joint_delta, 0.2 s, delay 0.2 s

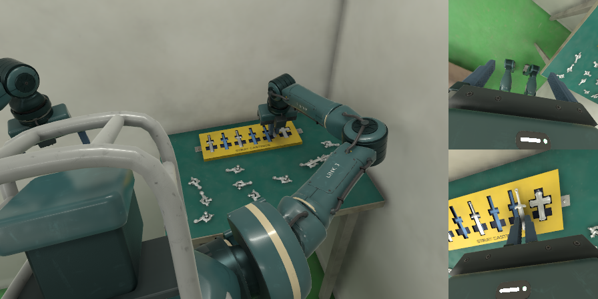R joints 107 73 -115 78 -89 68 22, 509 -536 43, 26 -8 -96, -29 -96 0, 9. L joints 125 18 -101 80 123 -97 61, 457 57 262, 0 0 -100, 0 -100 0, 110. Torso joints 258. Base. Camera -193 -57 773, 67 -28 -69, -45 -89 -7

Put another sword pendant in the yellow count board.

R489485501509495489522491 B500500500
